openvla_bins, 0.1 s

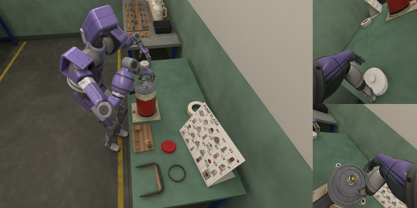R -66 -147 1183, 0 66 75, 84 -41 35, 60, tips 15 9 125, 24 85 126, 6 85 126, -10 40 66. L -119 -456 1797, 0 66 75, -80 -45 40, 96, tips 15 13 123, 24 -106 124, 6 -106 125, -10 -40 66. Base. Camera 1122, 0 -67 -75

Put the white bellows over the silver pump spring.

136 144 123 128 138 139 241 128 124 128 128 132 128 128 132 128 128 128 128 128 130 131 128 128 128 255 128 128 128 128 128 128 128 128 128 128 128 128 128 128 128
